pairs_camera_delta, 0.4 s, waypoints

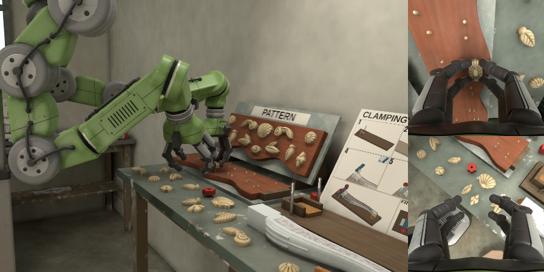R -26 65 966, 17 73 66, 94 8 -33, 50, tips 18 -33 147, 18 32 147, -18 32 147, -18 -32 147. L 34 87 1304, -1 98 17, -90 6 -43, 11, tips 19 12 146, 18 -15 146, -18 -14 146, -18 14 146. Base. Camera 371, 2 -98 -17

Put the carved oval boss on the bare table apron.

R: position x=+0 y=+0 z=+0 rotation rx=-0.1 ry=+0.0 rz=+0.0 grip=-1 thumb thumb_x=+0 thumb_y=+1 thumb_z=+1 index index_x=+0 index_y=+0 index_z=+0 middle middle_x=+0 middle_y=+0 middle_z=+0 ring ring_x=+0 ring_y=+0 ring_z=+0 | L: position x=-1 y=+12 z=+2 rotation rx=+0.0 ry=+0.5 rz=+0.1 grip=-11 thumb thumb_x=-1 thumb_y=-14 thumb_z=-6 index index_x=+1 index_y=+19 index_z=-9 middle middle_x=+1 middle_y=+18 middle_z=-8 ring ring_x=+1 ring_y=-18 ring_z=-8 | base forward=+0 left=+0 turn_left=+0.0
